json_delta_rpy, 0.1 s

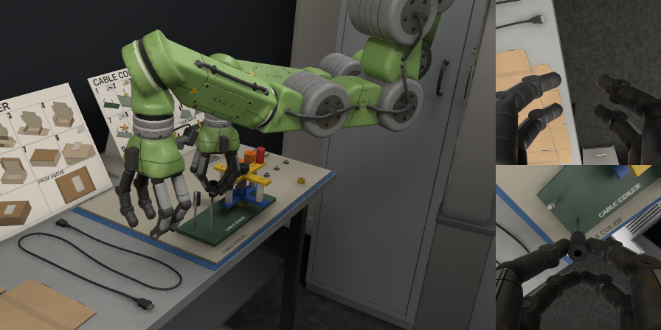R 405 194 149, -2 3 -100, -72 -70 0, 11, tips 18 -14 146, 18 14 146, -18 6 143, -18 -5 143. L 337 565 268, 1 0 -100, -96 28 -1, 35, tips 18 25 147, 18 -25 147, -18 -25 147, -18 25 147. Base. Camera -95 1259 737, 34 -85 -41, -91 -40 7

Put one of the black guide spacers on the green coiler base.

{"right": {"position": {"x": -0.3, "y": 0.1, "z": -2.1}, "grip": 0.00}, "left": {"position": {"x": -0.2, "y": 0.3, "z": -0.1}}}
